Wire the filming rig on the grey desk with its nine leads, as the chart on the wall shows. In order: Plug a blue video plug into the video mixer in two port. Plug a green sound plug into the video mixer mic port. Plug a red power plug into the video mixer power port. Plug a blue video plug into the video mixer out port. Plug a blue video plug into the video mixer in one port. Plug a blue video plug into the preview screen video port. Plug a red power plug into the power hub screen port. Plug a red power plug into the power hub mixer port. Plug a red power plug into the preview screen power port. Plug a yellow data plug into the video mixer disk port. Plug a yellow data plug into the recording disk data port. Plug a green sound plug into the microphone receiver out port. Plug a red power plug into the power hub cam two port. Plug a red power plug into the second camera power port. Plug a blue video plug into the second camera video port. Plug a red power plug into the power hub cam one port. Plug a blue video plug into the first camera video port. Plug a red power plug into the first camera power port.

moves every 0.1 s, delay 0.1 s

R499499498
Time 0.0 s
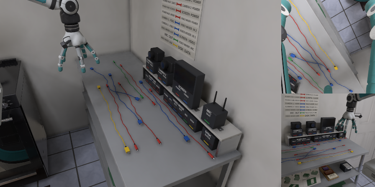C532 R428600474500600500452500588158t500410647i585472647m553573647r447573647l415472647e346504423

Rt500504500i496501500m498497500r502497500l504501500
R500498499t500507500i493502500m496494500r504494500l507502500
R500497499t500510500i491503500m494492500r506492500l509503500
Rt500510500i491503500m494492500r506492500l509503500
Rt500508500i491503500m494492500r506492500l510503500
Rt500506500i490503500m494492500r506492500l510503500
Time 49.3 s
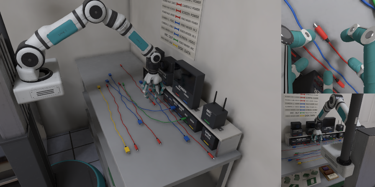C532 R520677525500600497460502592072t500456647i542487647m526535647r474535646l458487647e447547500

hold
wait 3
R500499498
hold
hold
hold
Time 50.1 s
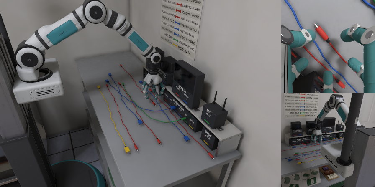C532 R520677525501600498460502591072t500456647i542487647m526535647r474535646l458487647e447547499

Ri492502502m494491501r506492501l499500500
Rl509503502
Ri492503502m493491500r507491500l508502502
Ri492503502m495493499r505493499
R499499498i491503500
Ri489504499
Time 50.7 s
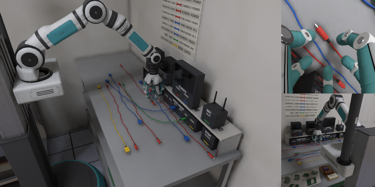C532 R520677525501600498460502591054t500456647i532490650m518525647r482525647l466489649e447547499

Ri487504497
Ri488504497
hold
Ri496501499
hold
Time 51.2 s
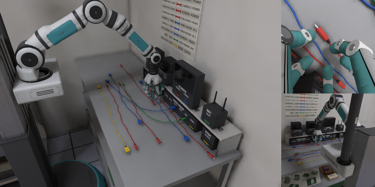C532 R520677525501600498460502592052t500456647i516495647m517523647r483524646l466489649e447547499

hold
R499507499
R499515499
R499518498
R499517498
R498514498
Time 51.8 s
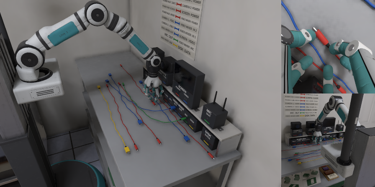C532 R520683524501600498460502591052t500456647i515495647m517523647r483524646l466489649e449551500

R499509499
R499506499
R500504498
R500502498
hold
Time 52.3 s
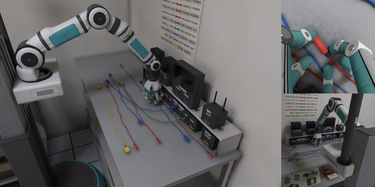C532 R520688524501600498460503592052t500456647i515495647m517523647r483524646l466489649e451554500

hold
hold
hold
R499500499502500500500
hold
R499499499502500501500
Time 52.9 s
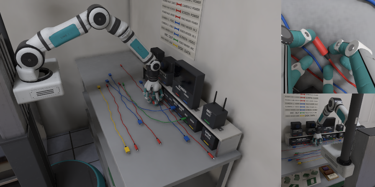C532 R520688524501600498460502592052t500456647i515495647m517523647r483524646l466489649e451554500

hold
hold
hold
Rm494493500r505493501
Rm495493501
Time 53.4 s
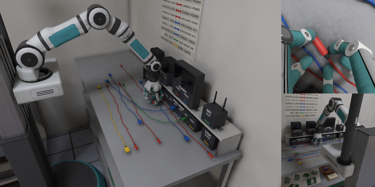C532 R520688524500600499460500592052t500456647i515495647m517523647r483524646l466489649e451554499

Rm495493500r505493500
Rm495493500r505493500
Rm495493500r505493500
Rm495493499r505493499
Rm495493499r505493499
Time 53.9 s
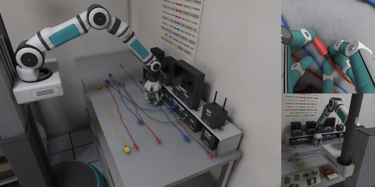C532 R520688524500600500460500592036t500456647i515495647m510513648r490514648l466489649e451554499

Rr504495499
hold
Rm498498499
R500500499
hold
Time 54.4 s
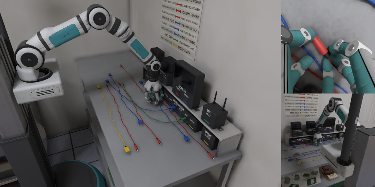C532 R520688524500600500460500592029t500455647i515495647m507508648r493509648l466489649e451554500

hold
hold
R499500500496500498500
R499500500492500496500
R499499501491500496500
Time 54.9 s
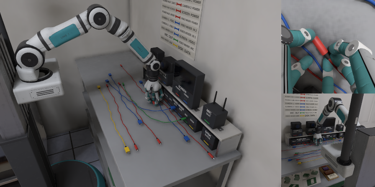C532 R520688524502600495460505591028t500455647i515495647m507508648r493508648l466489649e451554500

R499498501490500496500
R498498501488500495500
R498499502485500494500
R497499502483500494500
R498499503483500493500
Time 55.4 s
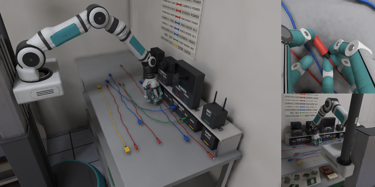C532 R520688524512595473462530587028t500455647i515495647m507508648r493508648l466489649e448555508

R498499502483500493500
R498499502483500493500
R498500502483500493500
R499500502484500493500
R499499501490500496500
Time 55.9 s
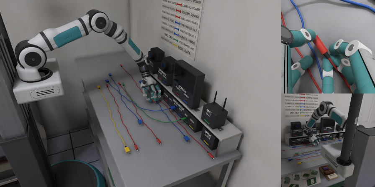C532 R520688525524580445468561573027t500456647i515495647m507507648r493508648l466489649e445563519

hold
hold
hold
hold
hold
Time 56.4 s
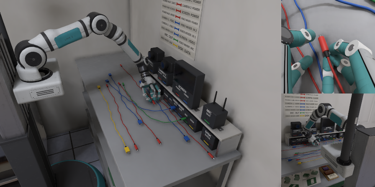C532 R520687525526576440470565569026t500456647i515495647m506507647r494507647l466489649e445567522

hold
hold
Ri492503499l509503498
Ri491503498l508503501
Ri490504497l508503501
